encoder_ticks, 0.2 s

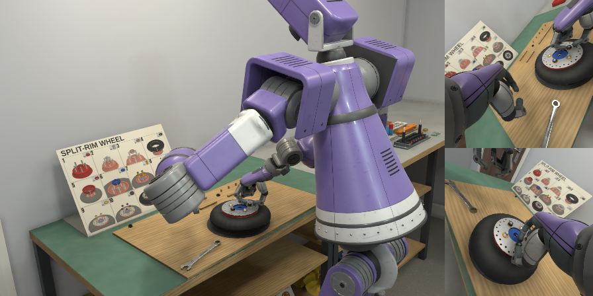R joints 28 38 -59 123 10 -57 38, 339 -22 67, 8 11 -99, 83 55 13, 8, tips 17 30 107, 20 61 109, 7 45 62, -10 43 56. L joints 25 66 -39 129 39 -52 27, 357 196 122, 0 0 -100, -86 51 0, 9, tips 17 -30 106, 18 -64 108, 6 -43 74, -10 -40 66. Torso joints 515. Base. Camera -591 967 709, 69 -65 -31, -70 -71 -5
2369,2486,1381,3449,2156,1397,2477,8,17,30,107,20,61,109,7,45,62,-10,43,56,2329,2799,1599,3519,2494,1457,2354,9,17,-30,106,18,-64,108,6,-43,74,-10,-40,66,515,0,0,2048

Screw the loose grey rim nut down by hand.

2561,2567,1231,3385,2459,1586,2169,7,17,31,107,19,63,108,7,44,70,-10,42,61,2328,2798,1598,3517,2495,1458,2353,9,17,-30,106,18,-64,108,6,-44,74,-10,-40,66,516,0,0,2048
